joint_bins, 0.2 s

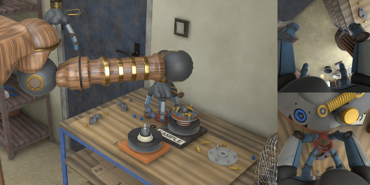R joints 55 93 -107 93 92 -72 -83, 716 -378 47, 0 0 -100, -50 87 0, 52, tips 0 -36 178, 36 0 178, 0 36 178, -36 0 178. L joints 45 100 -79 103 -77 98 -30, 665 187 312, 0 0 -100, 0 -100 0, 195, tips 0 110 179, 110 0 179, 0 -110 179, -110 0 179. Torso joints 304. Camera -689 -1043 900, 79 44 -43, 50 -87 2

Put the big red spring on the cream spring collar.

132 136 135 134 135 122 129 48 128 128 128 128 128 128 128 128 128 128 128 128 128 129 129 128 129 129 128 255 128 128 128 128 128 128 128 128 128 128 128 128 125
